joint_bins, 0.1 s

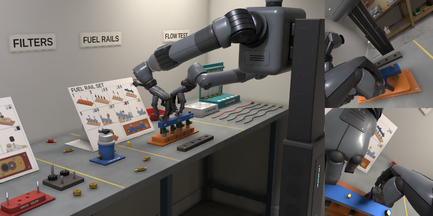R joints 32 35 -65 107 7 -81 83, 527 -51 122, 0 1 -100, 99 -15 0, 19, tips 16 28 123, 25 64 124, 6 63 125, -14 43 56. L joints 61 27 -64 65 101 -98 -117, 527 80 122, 0 -1 -100, 95 30 0, 18, tips 17 -28 124, 25 -63 125, 6 -61 124, -14 -43 57. Torso joints 828. Base. Camera -552 1517 544, 59 -78 -21, -80 -60 0

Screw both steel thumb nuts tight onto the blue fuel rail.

129 112 132 114 124 104 153 8 128 126 128 128 129 128 128 128 128 128 128 128 132 121 120 125 119 119 98 8 128 129 129 128 127 128 128 128 128 128 128 128 128 128 128 128
